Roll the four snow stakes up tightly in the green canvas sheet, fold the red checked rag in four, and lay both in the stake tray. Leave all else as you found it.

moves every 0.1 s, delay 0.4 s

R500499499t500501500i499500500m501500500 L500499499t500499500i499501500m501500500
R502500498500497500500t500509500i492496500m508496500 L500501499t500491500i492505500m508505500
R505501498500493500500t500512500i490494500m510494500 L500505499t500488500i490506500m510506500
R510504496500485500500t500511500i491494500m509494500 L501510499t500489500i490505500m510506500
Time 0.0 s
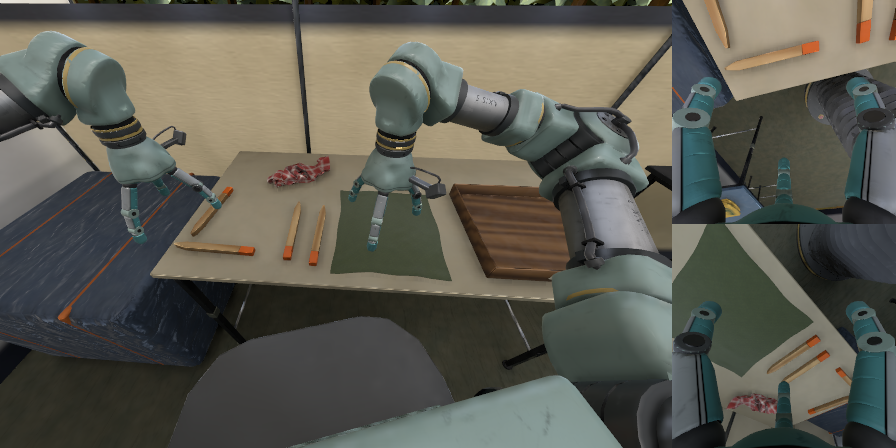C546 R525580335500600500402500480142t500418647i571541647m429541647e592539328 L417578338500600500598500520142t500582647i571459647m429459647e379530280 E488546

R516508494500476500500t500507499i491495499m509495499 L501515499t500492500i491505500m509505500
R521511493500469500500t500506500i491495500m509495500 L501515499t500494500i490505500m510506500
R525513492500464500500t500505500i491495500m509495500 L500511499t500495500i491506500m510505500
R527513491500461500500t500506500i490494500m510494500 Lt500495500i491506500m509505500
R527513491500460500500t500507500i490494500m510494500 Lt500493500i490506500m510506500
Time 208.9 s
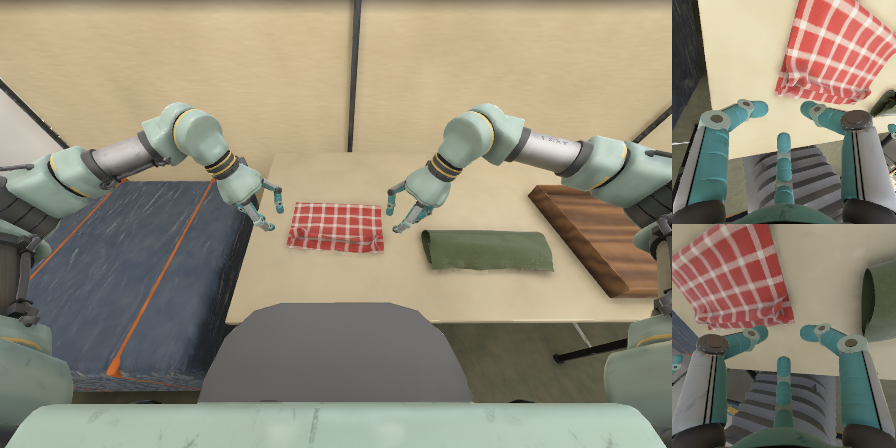C550 R540604343466594497561520424043t500471646i526515646m474515647e618550303 L461604344536593498566476572044t500530646i526486646m474485647e384556302 E500550

R477505516502494493500 L523505494493464506500
R477505516502495493500 L522504494494463506500
R477505516502495493500 L522504494493463506500
R476504517502494493500 L523504494494463506500
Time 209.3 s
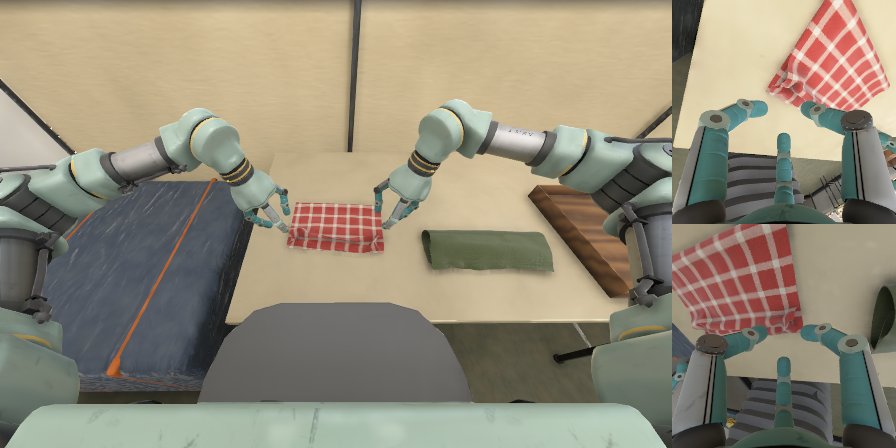C550 R534606347473596497567517428044t500470647i526515646m474515647e609548310 L467605342531595504538484591044t500530646i526485646m474485647e389558305 E500550

R476504517502494493500 L523505494494464505500
R476505517502494493500 L523505494494464506500
R477505516502494493500 L522505495494464506500
R477505516502494493500 L522505495493464506500
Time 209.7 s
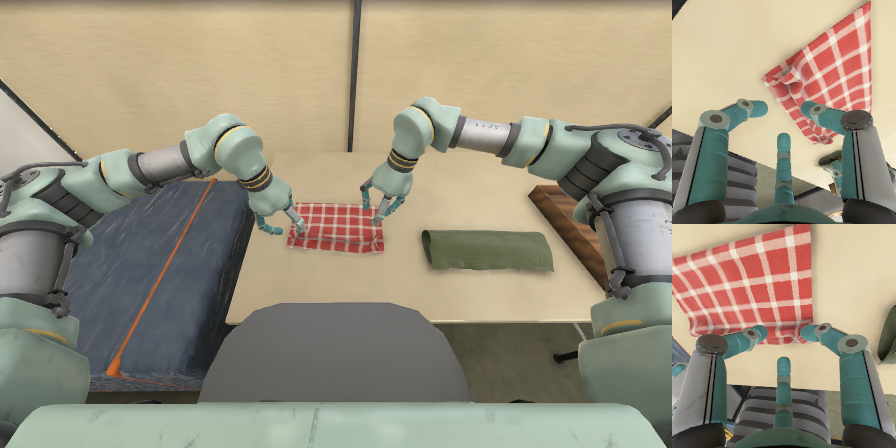C550 R527608352480598497572513432044t500470647i526515646m474515647e599546316 L473607341523597507503492600044t500530646i526485646m474485647e396559310 E500550

R477505516502494493500 L523505495494464506500
R477505516502494493500 L523505494494464505500
R476505516502494493500 L523505495494464505500
R475507517502495493500 L523506495494465505500
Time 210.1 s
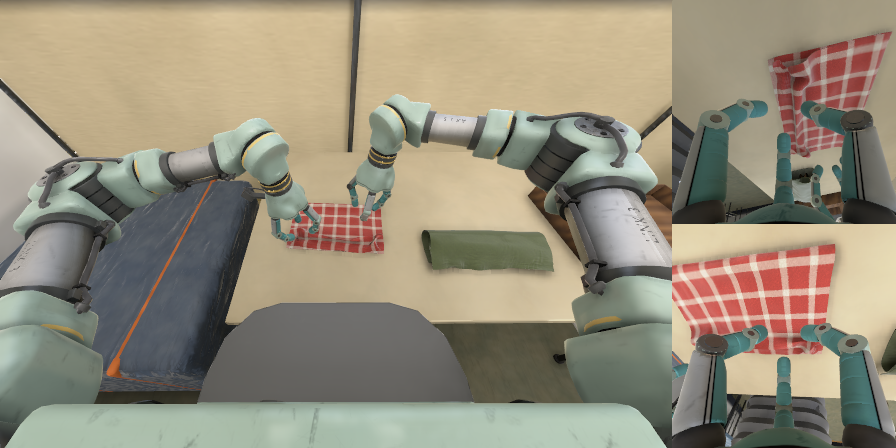C551 R521610358487599497577508437044t500470647i526515646m474515647e587545321 L480609340514599508467497594044t500530646i526485646m474485647e405560316 E500550

R474510518501496494500 L524509494494468505500
R475516517501497496500 L525515494495474504500
R478521515 L524521494497482503500
R484526511 L519527495498489502500
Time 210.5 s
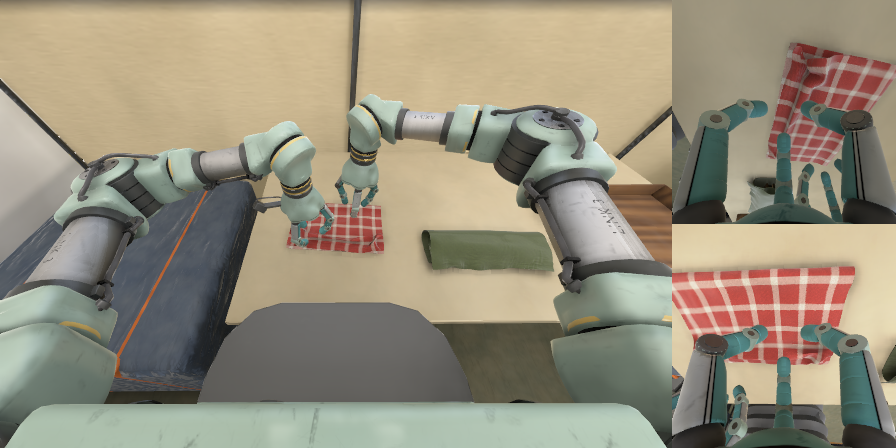C551 R514612363494600498581504442044t500470647i526515646m474515647e575544324 L486611338506600505435500576044t500530646i526485646m474485647e415561320 E500550

R490527506 L513530496
R496525503 L508526497
R499519500 L504521498
R500512499
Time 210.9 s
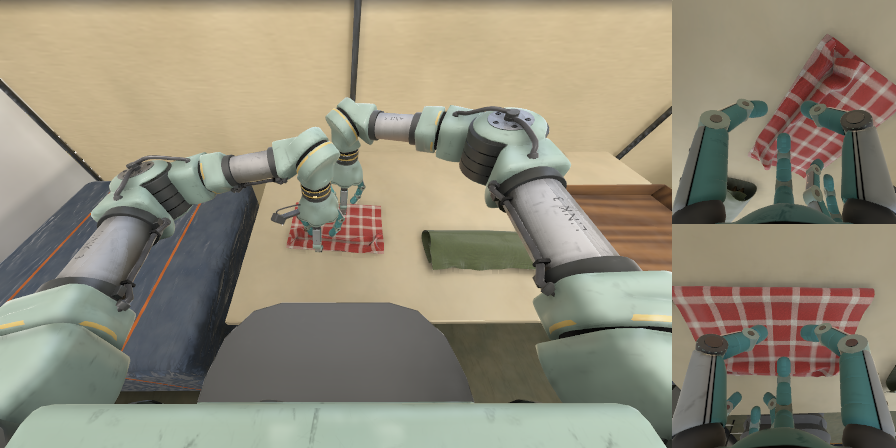C551 R507616368500600499584500445044t500470647i526515646m474515647e562545326 L493615337501600500416500554044t500530646i526485646m474485647e425565323 E500550

L500506499
hold
hold
L500499499
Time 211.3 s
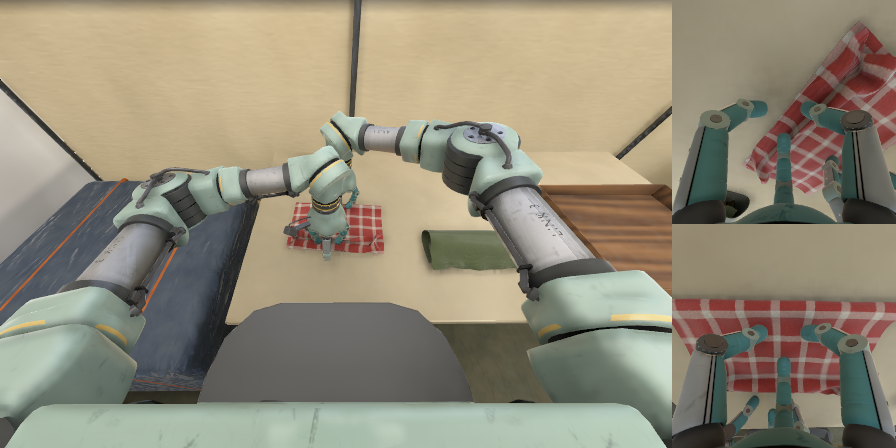C551 R504624370500600499584500445044t500470647i526515646m474515647e558551327 L496624336499600499413500550044t500530646i526485646m474485647e429571322 E500550

hold
hold
hold
hold
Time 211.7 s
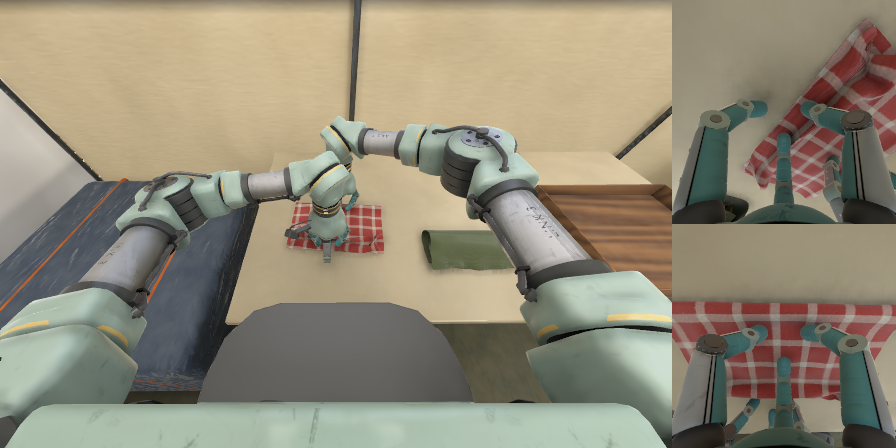C551 R504625370500600499584500445044t500470647i526515646m474515647e558552327 L496625336500600499413500550044t500530646i526485646m474485647e428572322 E500550

R501498498 L501499500
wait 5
R500500499 L500500499
hold
R500501499 L500501499
R500501499 L500501499
L500501499
L500501499
R501500498 L500501499
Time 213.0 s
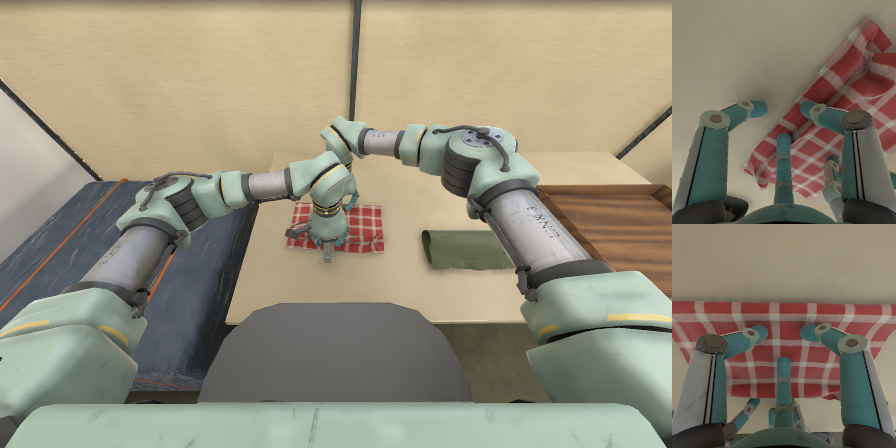C551 R504626370500600499584500445044t500470647i526515646m474515647e558552327 L497625336500600499413500550044t500530646i526485646m474485647e429572322 E500550

R501500499 L500501499
R501501501 L500502499
R501501504
R500501506 L500502498
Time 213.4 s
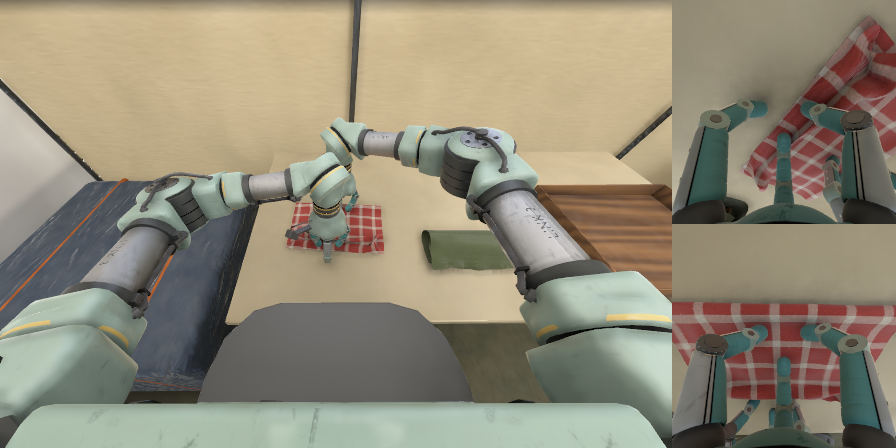C551 R504626370500600499584500445044t500470647i526515646m474515647e558552327 L497626336500600499413500550044t500530646i526485646m474485647e429572322 E500550

R500501508 L500501498
R500501509 Lt500499500
R501502510 L500500499
R501501510
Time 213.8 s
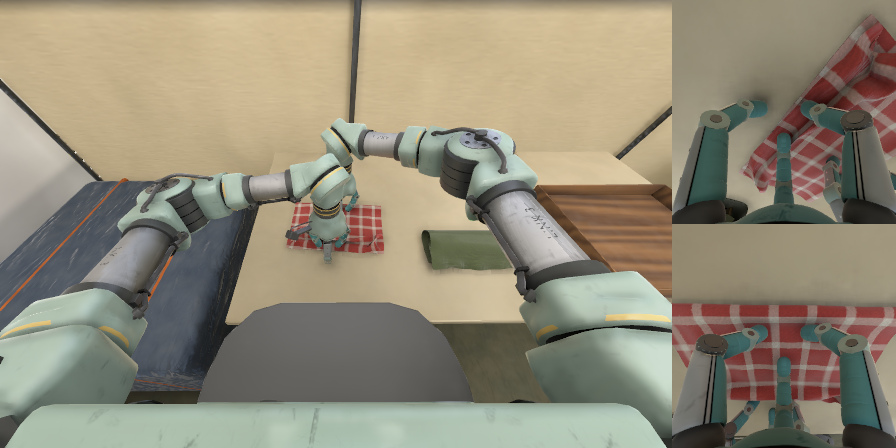C551 R504627371500600499584500445044t500470647i526515646m474515647e557553327 L497627336500600499413500550044t500530646i526485646m474485646e429573322 E500550

R502501510 L500501499
R501501509i501499501m502499500
R501501506
R501501504m503499499
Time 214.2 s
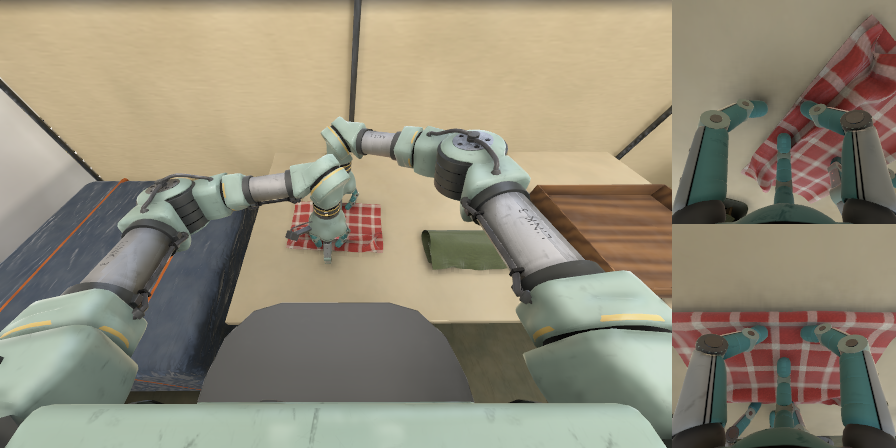C550 R504627374500600499584500445044t500470646i526515646m473515647e555553327 L497627337500600500413500550044t500530646i526485646m474485646e429573322 E500550

hold
Lt500500501
Ri503500501m502499500
Rt500499501i504500501
